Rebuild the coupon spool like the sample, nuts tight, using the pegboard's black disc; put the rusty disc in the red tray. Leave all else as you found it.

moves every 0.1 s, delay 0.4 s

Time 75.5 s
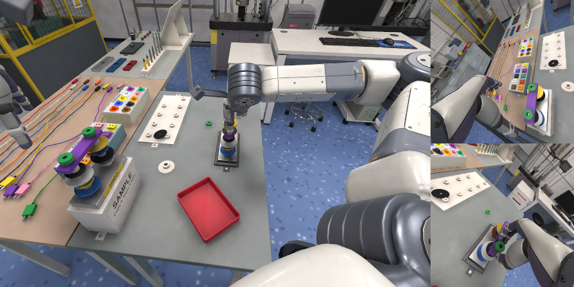C544 R512600370500600499500501600025t515527624i524568625m506566625r490541556l478541551e593544335 L419553317500600500558500418096t515512623i521394624m504394625r487393622l472396602e379532239 E464545

R500500501500563499500m500501500r500499506l500499503e459480507
R500500500500563499500
R500499501500563499500r500500504l500500502e478500505
R500500501499562500500r500500502
R501500501500562501500
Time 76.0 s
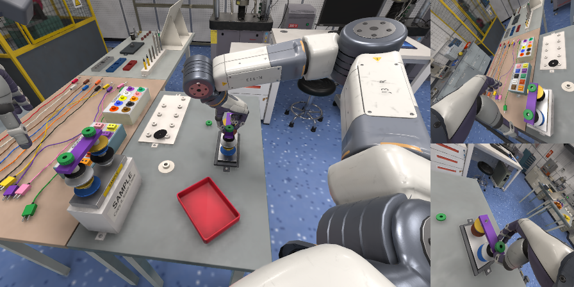C545 R512600370499600500591501542028t515525624i524569625m506568625r490541560l478540554e568534345 L419553317500600500558500418096t515512623i521394624m504394625r487393622l472396602e379532239 E464545

R501501500500562500500r500500501l501500502e506509501
R501500500500562500500
R501500500500562500500
R501500500500562500500
R502500500500561500500
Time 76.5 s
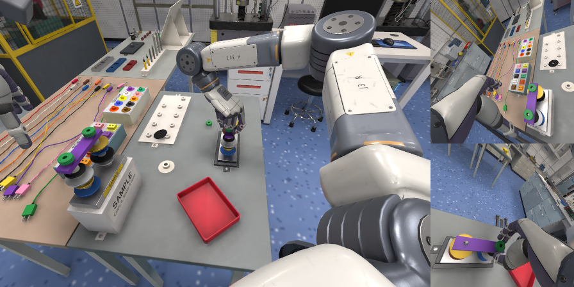C545 R512600370499600500582501443029t515525624i524569625m506569625r490540565l478540558e559534347 L419553317500600500558500418096t515512623i521394624m504394625r487393622l472396602e379532239 E464545

R501500500500562501500
R501500499500562501500
R501500499500561501500
R501500499501561500500
R500500499501560500500
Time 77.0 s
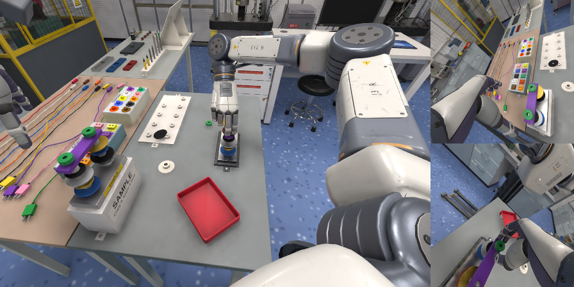C545 R512600370501600501503501400029t515525624i524569625m506569625r490540566l479540559e570538345 L419553317500600500558500418096t515512623i521394624m504394625r487393622l472396602e379532239 E464545

R500500498501543501500
R499500498500521502500
hold
hold
hold
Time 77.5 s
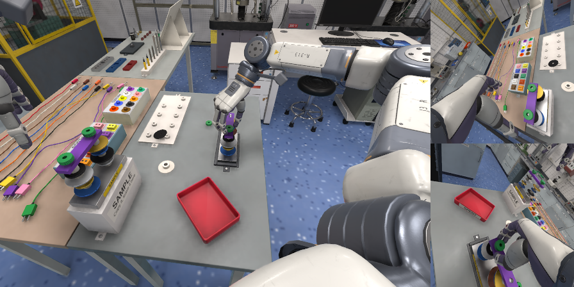C545 R513600370502600500411502454029t515525624i524569625m506569625r490540566l479540559e594544334 L419553317500600500558500418096t515512623i521394624m504394625r487393622l472396602e379532239 E464545

R501501500t500503500i500496500m500495500
R501501500501496499500
R501501501501477499500t500503501i500496500m500495500
R500500501501455499500t500502501i500501500m501500500
R499500501500441500500t500503501m500501500e453485529
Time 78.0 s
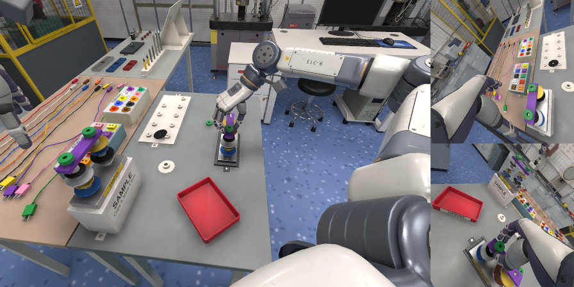C545 R512600370500600500404500471029t515525624i524569625m506569625r490540566l479540559e598546330 L419553317500600500558500418096t515512623i521394624m504394625r487393622l472396602e379532239 E464545

R499500500499438500500t500501500i500498500m500498500
R499500500499438500500t500507498i499494499m500495499r500500498l500500499
R499500500500438500500t501513495i499491498m500492497r500500497l500500497
R499500500500437500500t501518493i498490497m500491496e455493515
R500499500500437499500t501517494r500500497
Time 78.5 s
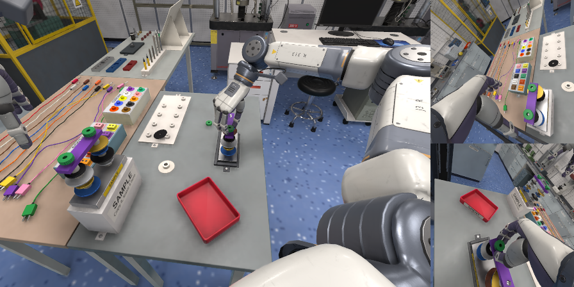C545 R513600370501600501429501430023t516529625i524567625m506566625r490540566l479540559e588543338 L419553317500600500558500418096t515512623i521394624m504394625r487393622l472396602e379532239 E464545

R500499500500437499500t501517495i499489497m499491497r500500497l501501498
R500499500500437500500i499489497l501501498e476491504
R500499501500438500500r500500497l501501498e483483500
R500499501501437500500l500500498e491479497
R500499501501438500500r500501497l500500498
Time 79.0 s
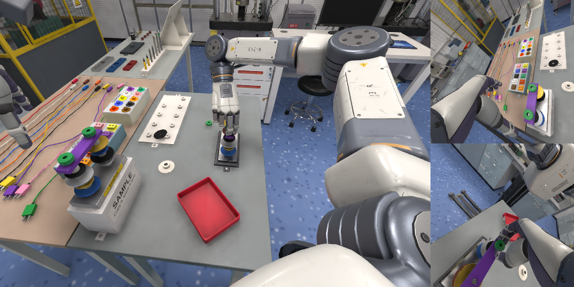C545 R512600370499600500524501403018t516532623i523565625m506563625r490540563l479540556e566539347 L419553317500600500558500418096t515512623i521394624m504394625r487393622l472396602e379532239 E464545

R500499501500437500500
R500499501500438500500r500501498l500501498e519491493
R501499501500438501500
R500500501500437501500
R500500501501438501500t503516495i499492498r500501499
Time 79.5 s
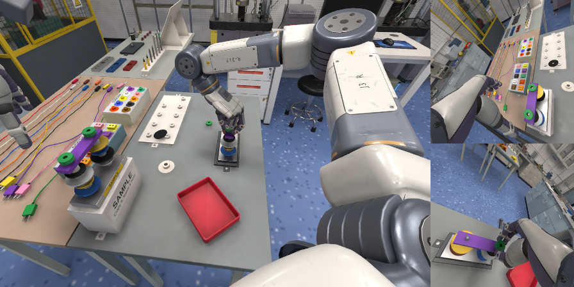C544 R512600370500600500596500473017t514531624i524565625m505563625r490540559l479541553e559532347 L419553317500600500558500418096t515512623i521394624m504394625r487393622l472396602e379532240 E464545

R500499501501438501500i499493498m501493497
R500499501500438501500t503515495r499501499
R499500500500437501500m500494497r499502499e561536473
R499499500500437502500t502515495
R500499500500440502500
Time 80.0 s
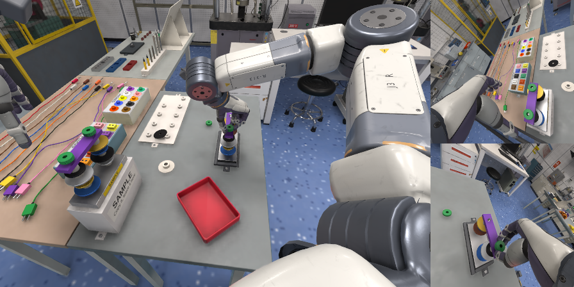C544 R512600370501600499572500569017t514530624i524564625m505562625r490541557l478542551e573531343 L419552317500600500558500418096t515512623i521394624m504394625r487393622l472396602e379532240 E464545

R500499500501443501500t503518494i499492497m500493497
R500498500501459501500t502519494i499491497
R499497500501479501500
R499497500
hold
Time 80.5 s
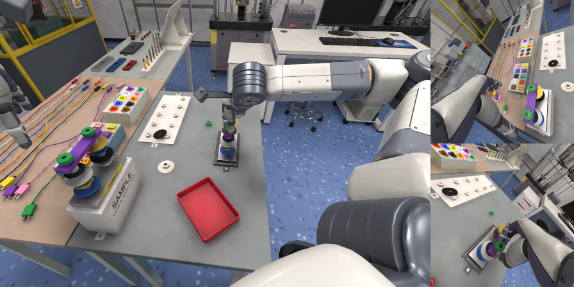C545 R512600369501600498479502598018t515530624i524564625m506562625r490543556l478542551e599545329 L419552317500600500558500418096t515512623i521394624m504394625r487393622l472396602e379532239 E464545

hold
R499498500500503500500t501512496i499494498m500495498
R499499500500509500500t500503500i500499500m500499500
R499499500500526500500t500498500i500502500m500502500
R499500499500543500500t500497500i500504500m500504500
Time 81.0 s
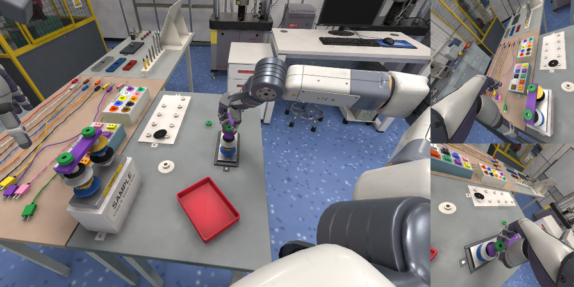C545 R513600369500600500444501583017t516530624i524564625m506562625r490543556l478542551e606550324 L419553317500600500558500418096t515512623i521394624m504394625r487393622l472396602e379532239 E464545

R499500500500556499500t501497500i500504500m500504500
R498500500500561499500i500502500
R499500501500563499500m500502500e443474534
R499501500500563499500t500499500m500502500r500499502l500500503
R501500500500564499500t499499500i500501500r500498506l500499503e444483524
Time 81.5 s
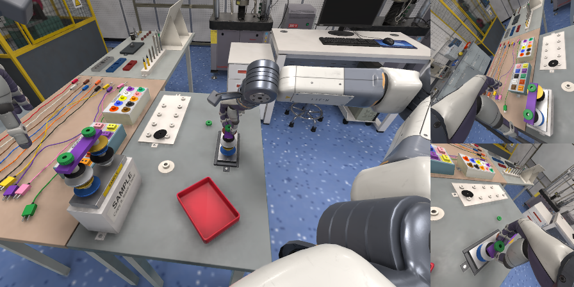C544 R512600370500600499471501596023t515527624i524566625m506564625r490543556l478542551e601547328 L419552317500600500558500418096t515512623i521394624m504394625r487393622l472396602e379532239 E464545

R500500500500563499500r500499504l501498506e449485518
R500500501500562499500r500498506l500499503e454482512
R500500500499562499500t500499500r500499505l500500503e460484508
R501500500499562499500l500500502e468488505
R501499500500562499500
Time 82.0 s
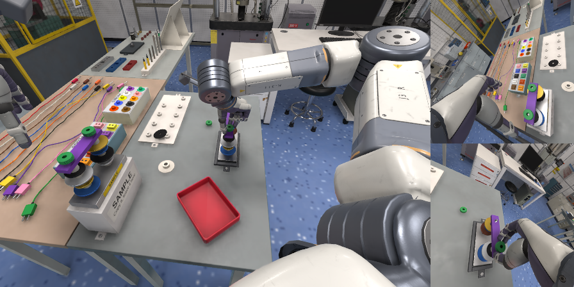C545 R512600370499600499566502575028t516525624i524568625m506569625r490542558l478541553e577537342 L419552317500600500558500418096t515512623i521394624m504394625r487393622l472396602e379532239 E464545

R501500501500562499500r500500501
R501500501500562500500l501500501e497508503
R501501501500561500500
R501500500500561500500
R501500499499562500500l500499501
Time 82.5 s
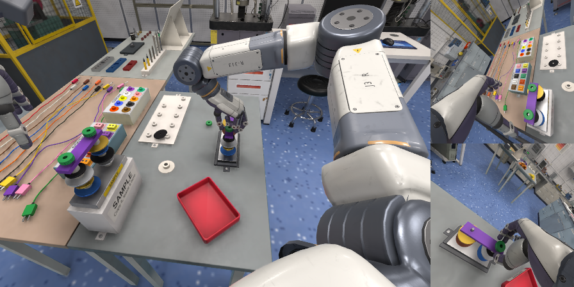C544 R512600370499600500600501491029t515525624i524569625m506569625r490540565l478540558e560532346 L419553317500600500558500418096t515512623i521394624m504394625r487393622l472396602e379533239 E464545

R501499500500561501500
R501500500500561501500
R501500500500562500500
R501500499500562500500
R501499499500562500500
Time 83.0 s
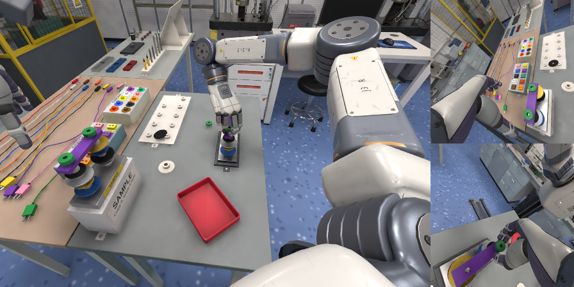C545 R512600370500600501534501406029t515524624i524569625m506569625r490540566l479540559e564536347 L419553317500600500558500418096t515512623i521394624m504394625r487393622l472396602e379533239 E464545

R501500499501562501500
R501500499501560501500
R500500499501543501500
hold
hold
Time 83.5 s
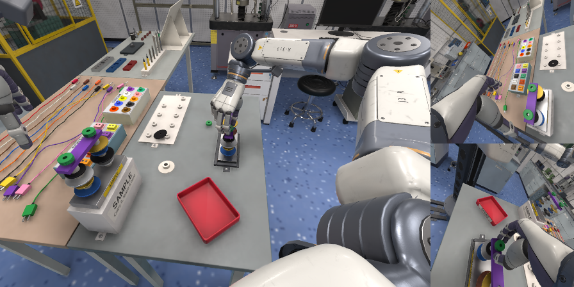C545 R513600370501600500436501423029t515524624i524569625m506569625r490540566l478539560e585541339 L419553317500600500558500418096t515512623i521394624m504394625r487393622l472396602e379533239 E464545

R499501500500500500500
hold
hold
hold
Rt500504500i500497500m500496500
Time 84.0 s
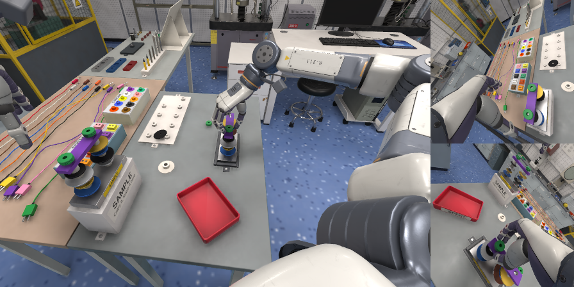C544 R513600370501600500404501471029t515524624i524569625m506569625r490540566l478539560e598545331 L419553317500600500558500418096t515512623i521394624m504394625r487393622l472396602e379533239 E464545

R500499500500496500500t500505500i500496500m500495500
R500500500500477500500t500505500i500496500m500495500
R500500500500456500500t500505500i500496500m500496500
R499501500500441500500t500502499i499499500m500498499
R499500500500437500500t501509497i499496499m500495498r500500498l501500498
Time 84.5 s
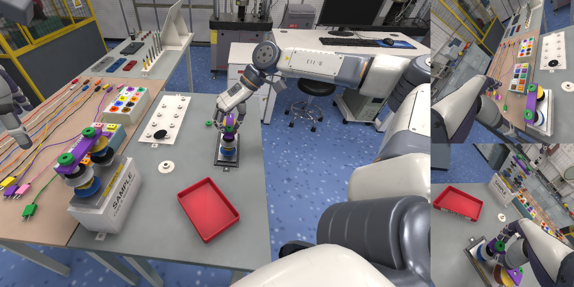C545 R513600370500600500404500471028t515525624i524569625m506568625r490540566l478539560e598545331 L419553317500600500558500418096t515512623i521394624m504394625r487393622l472396602e379533239 E464545

R499500500500437500500t501517494i499492497m500492496r500500497e447490525
R500500500500437500500t501519494i499491497m500492496l501501497
R500500500500438499500m500491496r500500497
R500499500500437499500m500491497r500500497l501501498
R500500500500437499500l500500498e468492507
